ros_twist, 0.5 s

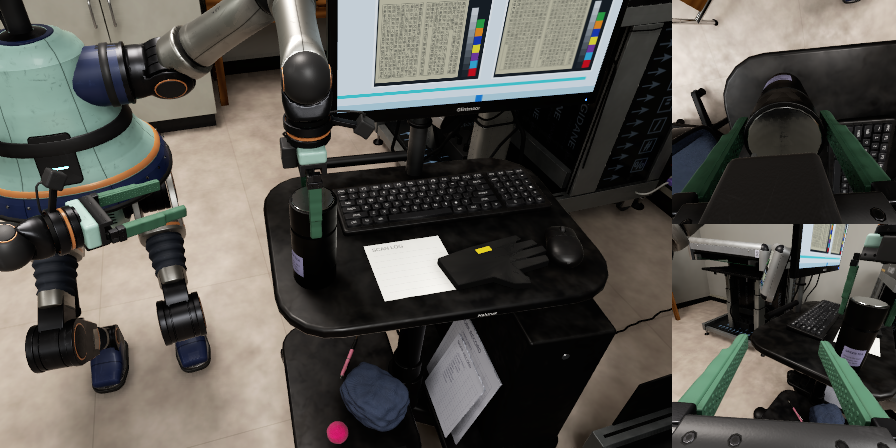R 366 195 895, -41 90 -14, 91 41 0, 80. L 454 416 885, 0 1 -100, -99 11 0, 80. Camera 1083 261 1409, -73 23 -65, 29 96 1

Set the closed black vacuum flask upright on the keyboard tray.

right_twist: {linear: {x: 0.000, y: 0.000, z: 0.000}, angular: {x: 0.00, y: 0.00, z: 0.00}}
right_gripper: {position: 0.080}
left_twist: {linear: {x: 0.001, y: -0.001, z: 0.041}, angular: {x: 0.00, y: 0.00, z: 0.00}}
left_gripper: {position: 0.080}
